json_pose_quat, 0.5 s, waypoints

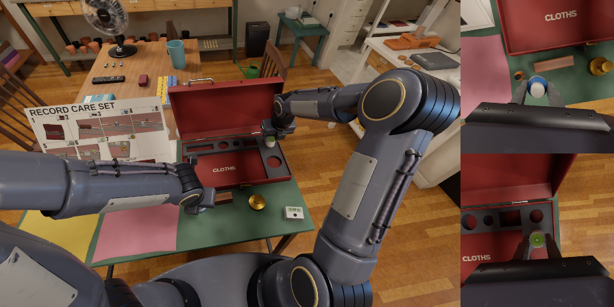R 554 -253 86, 26 0 -96, 1 -100 0, 32. L 322 42 96, 25 -6 -97, -24 -97 0, 39. Base. Head -9 52. Camera 46 -11 675, 61 -9 -78, -15 -99 0
{"right": {"position": [0.554, -0.253, 0.086], "rotation": [0.000, -0.991, -0.005, -0.132], "gripper": 0.032}, "left": {"position": [0.322, 0.042, 0.096], "rotation": [0.015, 0.985, -0.118, 0.126], "gripper": 0.039}, "base": [0.000, 0.000, 0.000], "head": [-0.149, 0.900]}

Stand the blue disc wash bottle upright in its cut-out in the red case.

{"right": {"position": [0.575, -0.253, 0.077], "gripper": 0.026}, "left": {"position": [0.446, -0.022, 0.094], "rotation": [0.005, 0.991, -0.044, 0.127], "gripper": 0.035}, "head": [-0.151, 0.901]}
